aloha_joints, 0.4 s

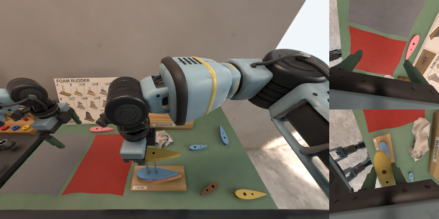R joints 122 3 -90 108 102 -86 16, 314 67 253, -1 0 -100, 100 -1 -1, 39. L joints 126 72 -110 110 -86 84 -54, 434 402 195, 1 -1 -100, 100 0 1, 110. Torso joints 464. Base. Head 0 43. Camera 160 0 587, 73 0 -68, 0 -100 0
[2.200, 1.262, -1.920, 1.914, -1.509, 1.468, -0.935, 1.00, 2.121, 0.044, -1.574, 1.892, 1.783, -1.505, 0.281, 0.35, 0.464, 0.000, 0.000, 0.000, -0.001, 0.752]

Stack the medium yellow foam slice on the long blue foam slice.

[2.200, 1.262, -1.920, 1.914, -1.509, 1.469, -0.935, 1.00, 2.102, 0.042, -1.594, 1.898, 1.758, -1.491, 0.286, 0.35, 0.464, 0.000, 0.000, 0.000, -0.001, 0.749]
